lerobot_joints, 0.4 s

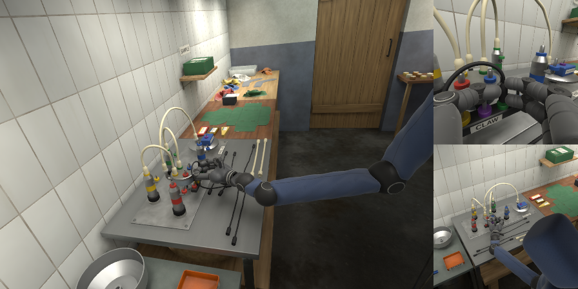R joints 15 8 5 78 45 -13 93, 891 -646 104, 61 -78 -10, -79 -61 -2, 5, tips 0 -19 158, 15 7 161, -15 10 161. Torso joints 938. Base. Camera 883 288 701, -8 -88 -47, -98 15 -12
{"j1.pos": 14.5, "j2.pos": 8.0, "j3.pos": 4.5, "j4.pos": 78.2, "j5.pos": 45.4, "j6.pos": -12.6, "j7.pos": 93.4, "grip.pos": 3, "thumb_x.pos": 0.0, "thumb_y.pos": -18.8, "thumb_z.pos": 158.5, "index_x.pos": 15.2, "index_y.pos": 7.3, "index_z.pos": 161.2, "middle_x.pos": -15.2, "middle_y.pos": 10.0, "middle_z.pos": 160.8, "t1.pos": 937.9, "forward.pos": 0.0, "left.pos": 0.0, "turn_left.pos": 0.0}

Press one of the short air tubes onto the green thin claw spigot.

{"j1.pos": 14.4, "j2.pos": 8.1, "j3.pos": 4.5, "j4.pos": 78.6, "j5.pos": 45.5, "j6.pos": -12.6, "j7.pos": 92.9, "grip.pos": 0, "thumb_x.pos": 0.0, "thumb_y.pos": -4.8, "thumb_z.pos": 150.6, "index_x.pos": 15.2, "index_y.pos": -4.8, "index_z.pos": 154.2, "middle_x.pos": -15.2, "middle_y.pos": -2.4, "middle_z.pos": 153.7, "t1.pos": 938.0, "forward.pos": 0.0, "left.pos": 0.0, "turn_left.pos": 0.0}
